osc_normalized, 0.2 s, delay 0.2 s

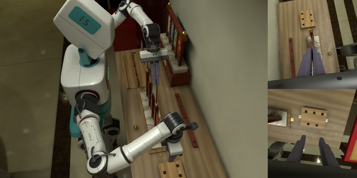R 402 -450 1096, 0 0 -100, 6 -100 0, 40. L 391 -110 1194, 3 -43 -90, -100 -6 0, 5. Base. Camera 261 -856 2029, 1 65 -76, 99 -9 -6

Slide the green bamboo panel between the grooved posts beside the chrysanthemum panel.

[0.000, 0.000, 0.000, 0.000, 0.000, 0.000, 0.38, 0.000, -0.003, -0.023, 0.000, 0.000, 0.000, 1.00, 0.000, 0.000, 0.000]
